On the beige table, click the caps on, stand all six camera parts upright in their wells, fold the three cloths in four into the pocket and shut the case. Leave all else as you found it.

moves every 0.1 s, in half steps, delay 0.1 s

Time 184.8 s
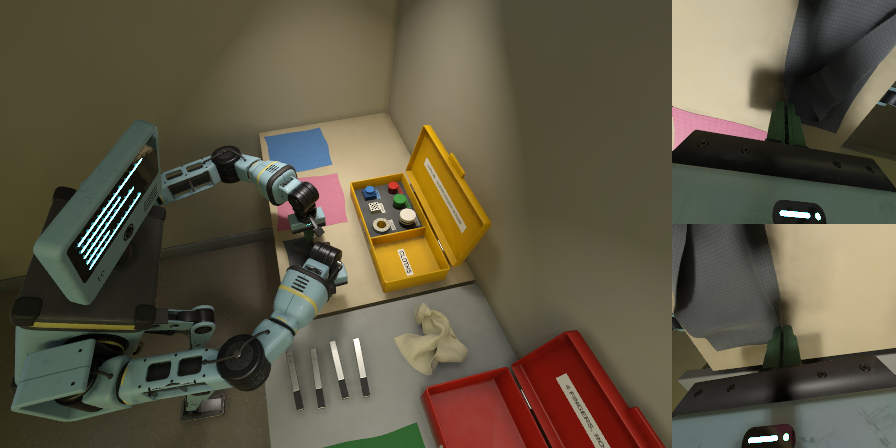C553 R486749367500600500595500530001e446694300 L470749417500600499405500470002e406700460

R500500500 L501500502
R500494500 L501494502
R500486500 L498486501
R497476499 L497476499
R496468498 L495468499
R496462498 L495464499
R495460499 L495462499
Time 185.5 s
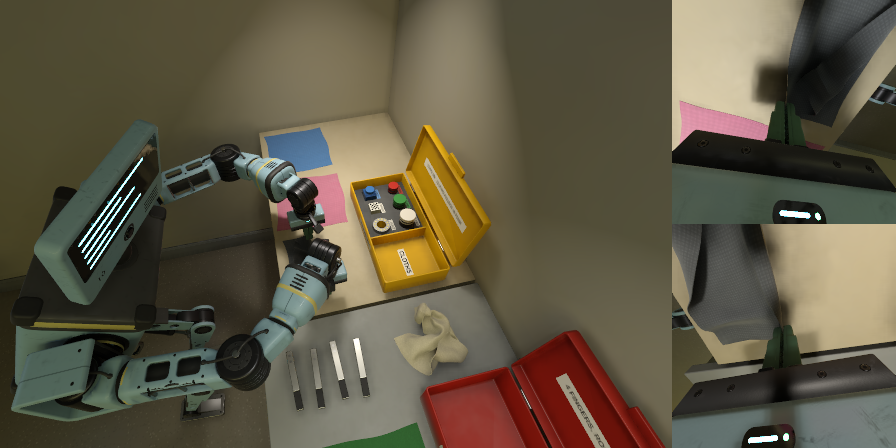C553 R485743367500600500595499530001e446691299 L469743417500600500405500469002e405697460

R493458500e498472501 L495458499
R495456499498498501500 L495458499
R495456499 L492458498e497472502
R495460499500498500500 L489460497501498502500
R495460499500496500500 L489460497501496502500
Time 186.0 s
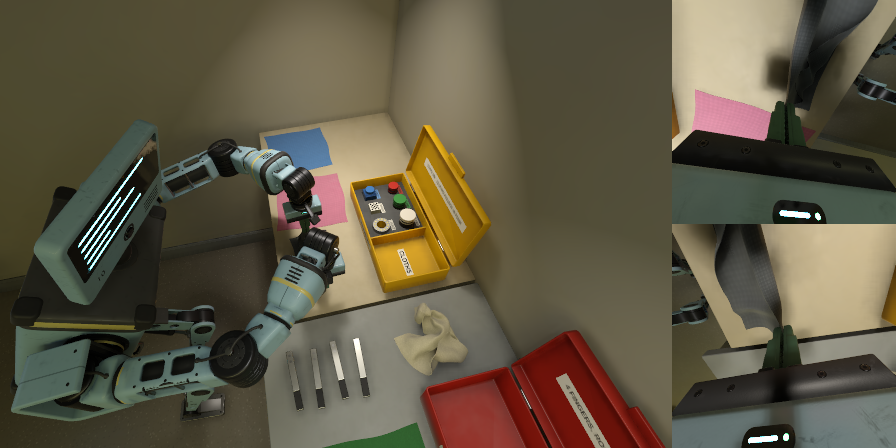C553 R484732367500600500595500531001e445684300 L467732416500600500405500469002e405690460

R495458499500496500500 L488458495500494500500
R493460500500494500500 L486460496500494500500
R495460499500492500500 L484462496500494500500e491472505
R496462500500492500500e495488503 L481462495500492500500e490460506
R497464502502492499500e494476506 L481464495500490500500e491466508
